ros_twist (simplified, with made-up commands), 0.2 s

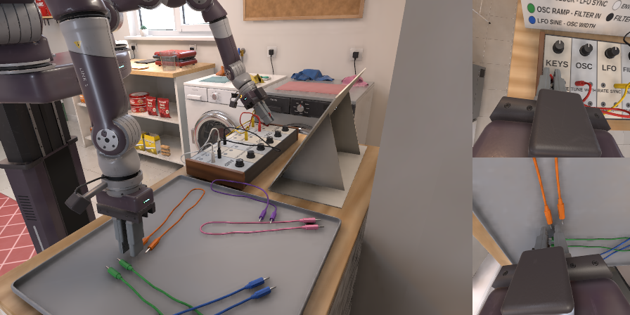R 366 -396 887, -2 -10 -99, 97 -23 0, 15. L 591 265 936, 60 -29 -75, -45 -89 -1, 9. Base. Camera 655 -826 1286, -16 89 -42, 99 16 -3

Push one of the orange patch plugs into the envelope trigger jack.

right_twist: {linear: {x: -0.002, y: -0.004, z: -0.025}, angular: {x: 0.00, y: 0.00, z: 0.00}}
right_gripper: {position: 0.015}
left_twist: {linear: {x: 0.005, y: 0.001, z: 0.030}, angular: {x: 0.00, y: 0.00, z: 0.00}}
left_gripper: {position: 0.000}
cmd_vel: {linear: {x: 0.000, y: 0.000}, angular: {z: 0.00}}
